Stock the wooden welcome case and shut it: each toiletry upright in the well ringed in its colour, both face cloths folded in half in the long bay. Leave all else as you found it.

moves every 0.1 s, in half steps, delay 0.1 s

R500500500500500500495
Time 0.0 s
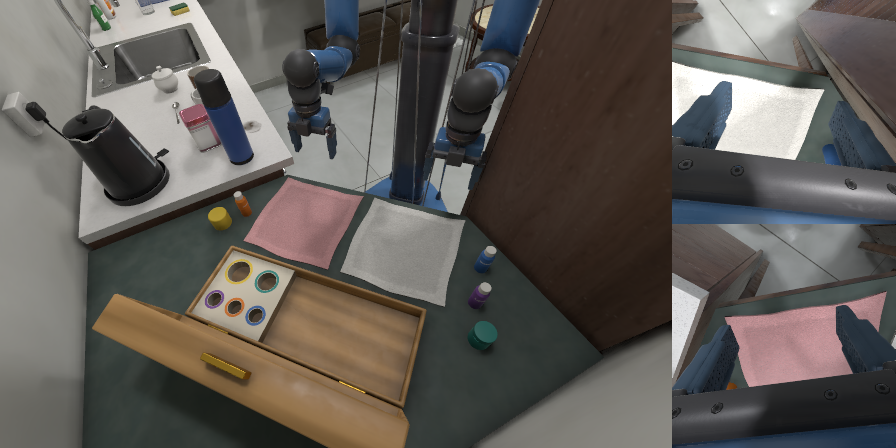C554 R472642419500600500593500462094e494609491 L555642384500600500593500462094e591609450

R513498487496494499500 L486500510496500502500
R531496468490484500486 L465500523489500505500
R553492447483474500500 L458502551484500506500
R572490426477464499481 L465504587481500507500
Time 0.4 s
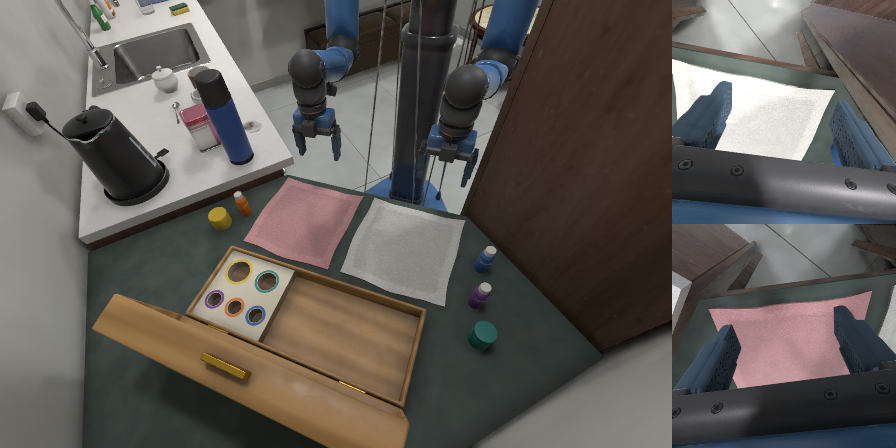C554 R477642414500600495595499470083e494609491 L550642387498600495593500463094e592609452

R584488415472458498500 L484502610483500508500
R591486412469456499491 L503502618486500507500
R591486412469456499500 L518502616488500507500
R588486412471458497497 L531502611489500505500
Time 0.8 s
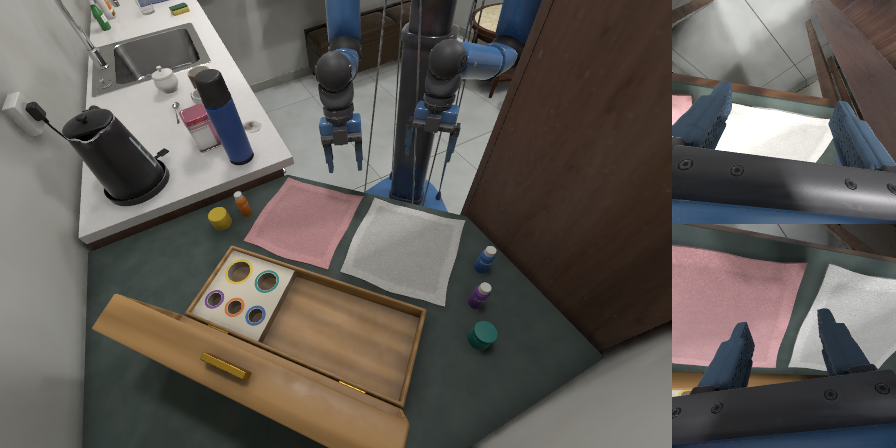C554 R495639395505597475600495502062e496608486 L547643411493598482593499463094e607608469

R572488426475466498500 L532502589492500504500
R552492448482474498500 L524502565495500504500
R528496469488484499500 L516500537
R508498488 L505500513
